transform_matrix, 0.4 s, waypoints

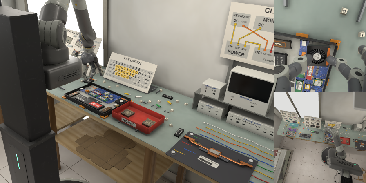R 511 252 93, 0 0 -100, 99 11 0, 32, tips 0 -30 176, 30 95 176, 0 25 179, -30 94 176. Base. Camera -566 -876 768, 74 50 -45, 59 -81 6
matrix: -0.105 0.994 0.001 0.511 0.994 0.105 0.004 0.252 0.004 0.001 -1.000 0.093; gripper: 0.032; thumb: 0.000 -0.030 0.176; index: 0.030 0.095 0.176; middle: 0.000 0.025 0.179; ring: -0.030 0.094 0.176
base: 0.000 0.000 0.000

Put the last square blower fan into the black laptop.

matrix: 0.028 1.000 -0.001 0.515 1.000 -0.028 0.004 0.243 0.004 -0.001 -1.000 0.067; gripper: 0.018; thumb: 0.000 0.006 0.160; middle: 0.000 -0.025 0.149; ring: -0.030 0.095 0.176
